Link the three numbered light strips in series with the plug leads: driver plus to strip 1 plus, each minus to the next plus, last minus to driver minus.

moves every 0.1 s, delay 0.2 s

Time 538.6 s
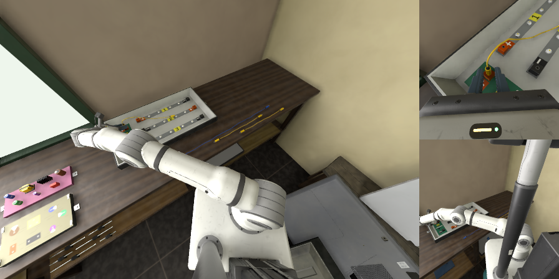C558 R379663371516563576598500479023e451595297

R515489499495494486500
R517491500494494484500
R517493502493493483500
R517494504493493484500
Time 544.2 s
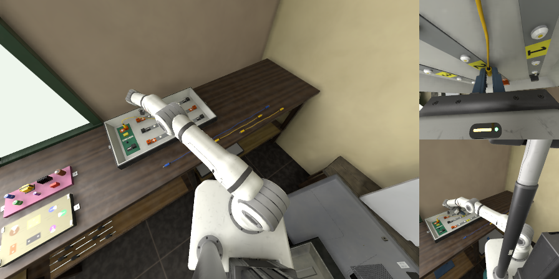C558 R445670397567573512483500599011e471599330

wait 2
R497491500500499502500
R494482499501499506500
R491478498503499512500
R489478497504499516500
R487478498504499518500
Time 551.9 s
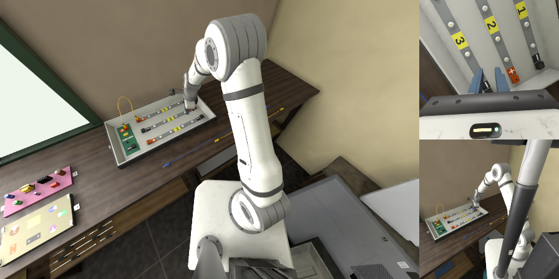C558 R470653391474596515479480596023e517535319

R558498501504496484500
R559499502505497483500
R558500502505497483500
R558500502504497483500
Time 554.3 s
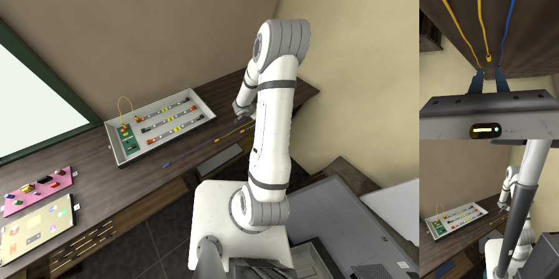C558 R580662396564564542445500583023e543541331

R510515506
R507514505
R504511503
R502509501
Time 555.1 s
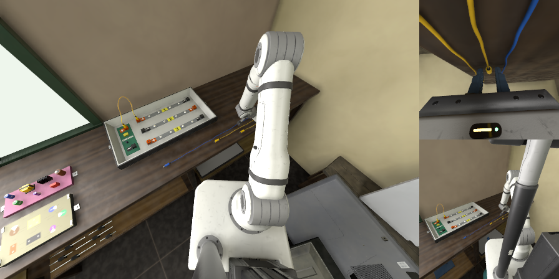C558 R586671400564564542445500583023e547549338

R500500500500500500477
hold
hold
hold
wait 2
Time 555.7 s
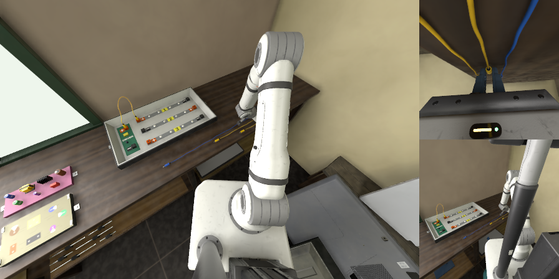C558 R586672400564564542445500583011e547549338

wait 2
R495491497
R489481494501500501500
R481470489502500503500
R475463486503500506500
R470460484504499508500
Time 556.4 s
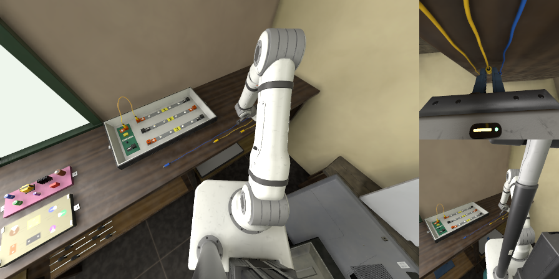C558 R584668399564564543445499583011e545545335

R469459483505499509500
R468459483506499509500
R467460483506499509500
R467460482505499510500
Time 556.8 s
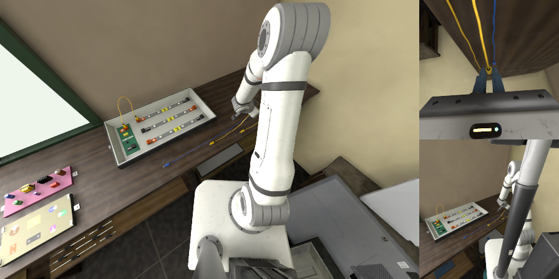C558 R571651392556568547444488582011e541530318

R467460482504500510500
R466460482504500510500
R466461483504499510500
R466461483504499510500
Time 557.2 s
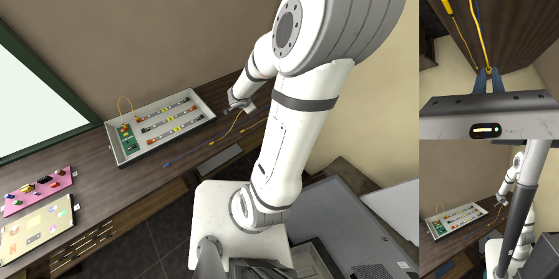C558 R557633384546571554446474580011e538519295

R466460482503499511500
R465461482503500511500
R465461482503500511500
R464461483502499511500
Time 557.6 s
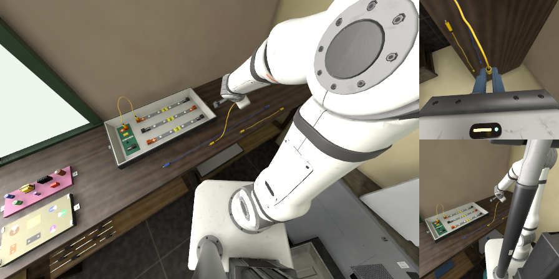C558 R542616376534574559450461578011e541514272

R464461483502499511500
R462463483502500511500
R461464484501500511500
R459465484500500511500
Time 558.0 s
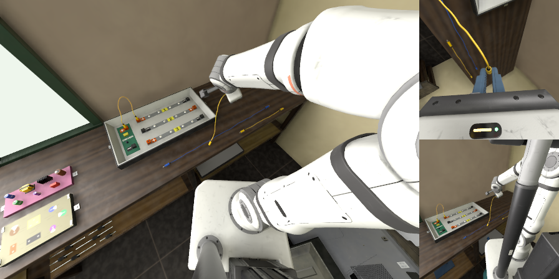C558 R526599368521576562457450575011e546513255

R457466485500500511500
R455469486500500511500
R454473487499500511500
R454477489499500511500
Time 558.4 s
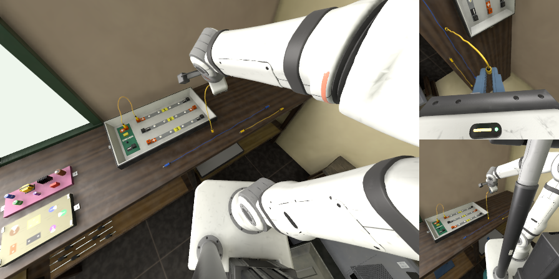C558 R508583360508577563466443575011e552514248

R453481491498500510500
R454486493498500510500
R455491496498500509500
R456496498498500509500
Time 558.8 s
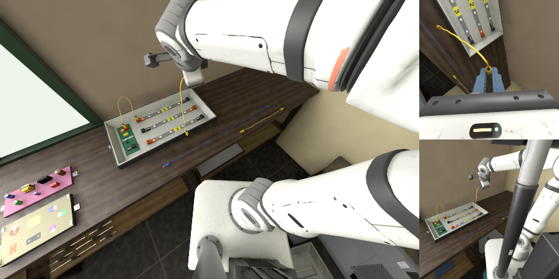C558 R491574355497578562475439575011e553514251

R456501500498500509500
R457507502497500509500
R457512504497499509500
R455518507497500509500
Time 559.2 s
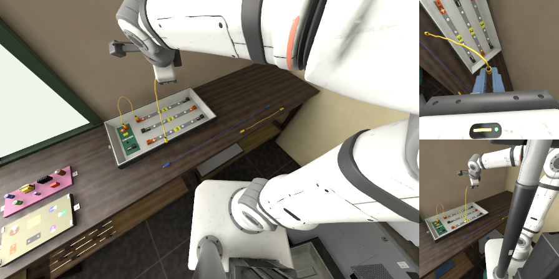C558 R469571353486579560484439578011e547513259

R454524510496500510500
R456529513495500510500
R461531515495500509500
R469531516495500508500
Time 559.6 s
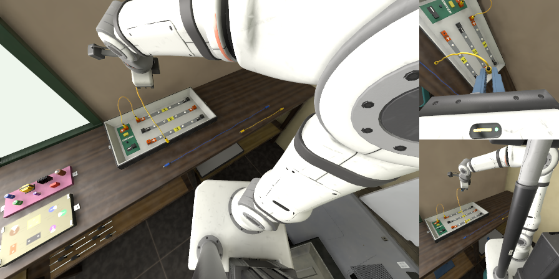C558 R449579356475580555492442581011e536514268

R477531518495500508500
R489531519495500507500
R499531521495500506500
R510529521495500506500
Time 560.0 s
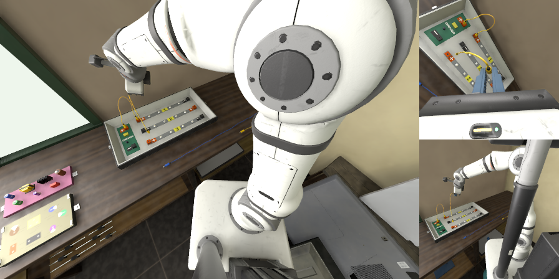C558 R435592363465580549499448585011e523516278

R520528522495501506500
R529528523494501506500
R534528524493500507500
R536528526492500507500
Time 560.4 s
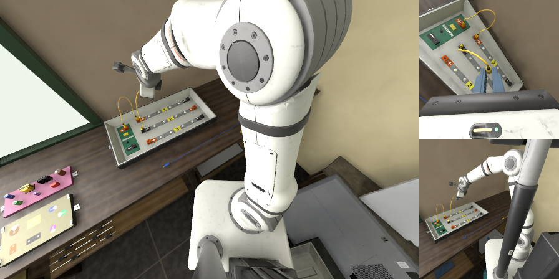C558 R438605372458580542504455589011e520519286

R536529527492501506500
R533530528492501505500
R531530529492500506500
R530530531492500506500
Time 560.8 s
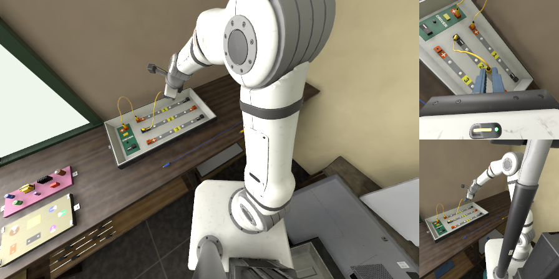C558 R453618384450580533509467594011e523522297

R528531532491500505500
R525532533491500505500
R523533533491501505500
R521535532491501504500
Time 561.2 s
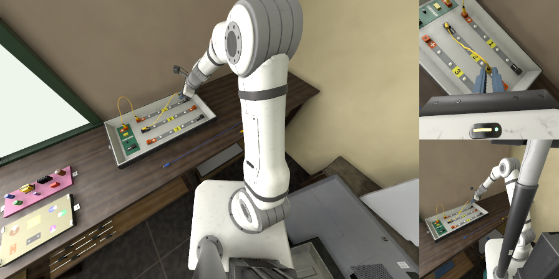C558 R466632397444579523511480597011e525530314

R519537529491500504500
R515537523493500503500
R511534517495501502500
R506526510
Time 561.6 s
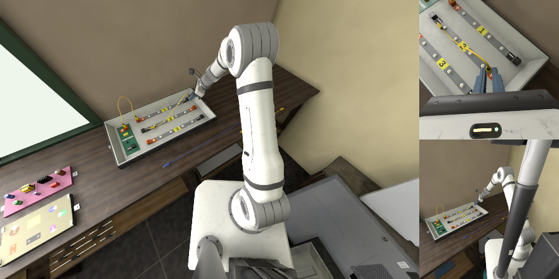C558 R476647411438578511512495599011e528544333

R504518505500500501500
R502509501
R500502500500500500500
hold
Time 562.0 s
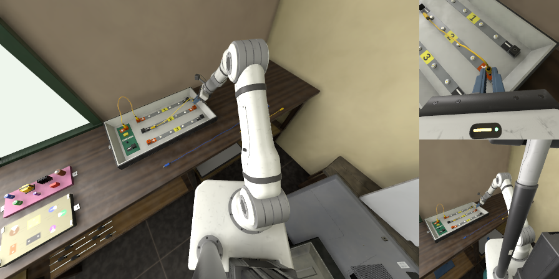C558 R479659416437577508513500599011e529554342

hold
R500504500
R500508499
R500509500
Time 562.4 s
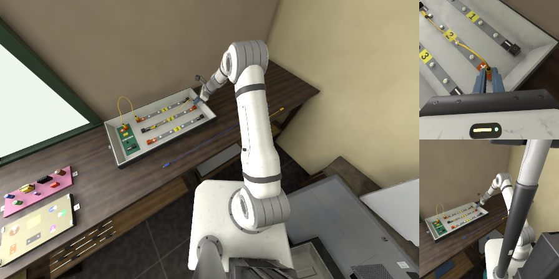C558 R479660417437577508513500599011e529555342

R500508500
R500510500
R500512499
R500515500
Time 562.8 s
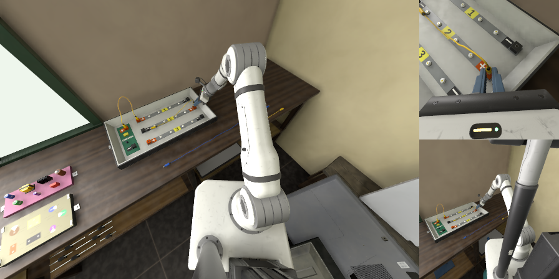C558 R479664417436577508513500599011e529557343

R500515500
hold
hold
R500505500
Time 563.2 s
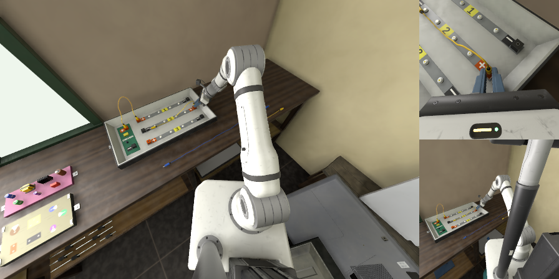C558 R479666417435576508513500599011e529559345

R500500500
R500498500
hold
hold
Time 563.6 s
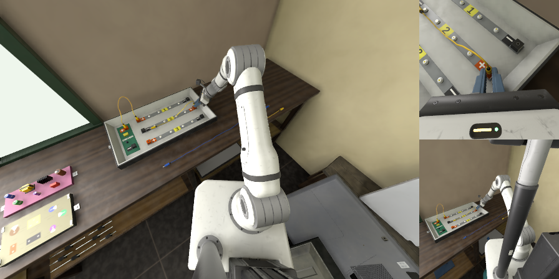C558 R479666416436576508513500599011e529558344

R500498500500500500512
R500499500
hold
hold
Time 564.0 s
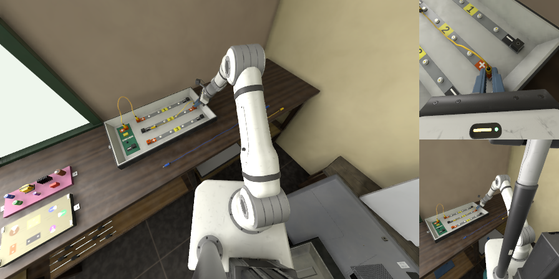C558 R479666416437577508513500599011e529558344

hold
hold
hold
R503491498
R506483495499501500500
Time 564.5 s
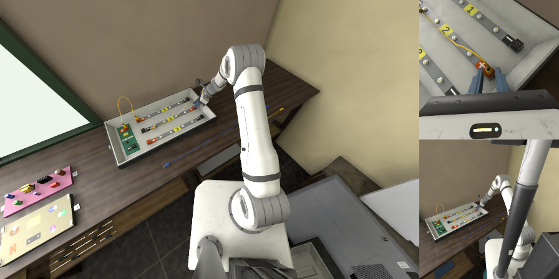C558 R479666417437577508513500599023e529558344

R503482491496504501500
R497486489491507502500
R492489489488510503500
R491491488487511503500
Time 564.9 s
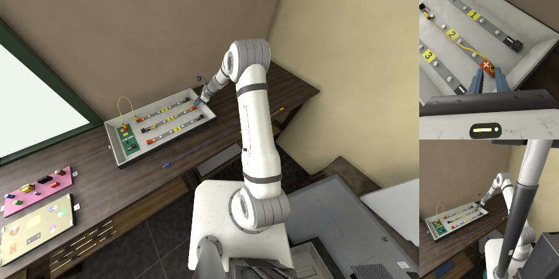C558 R480660414436577507517505598023e530554341

R489493488486512503500
R488494489486512503500
R487496489486511503500
R487496489485511502500
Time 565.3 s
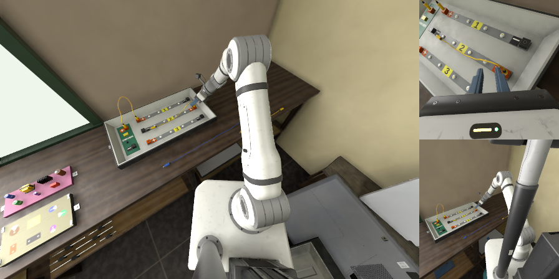C558 R476656409434575503533525591023e529551339

R487497489485511502500
R487497489486511502500
R487497490485512501500
R486497490485511501500
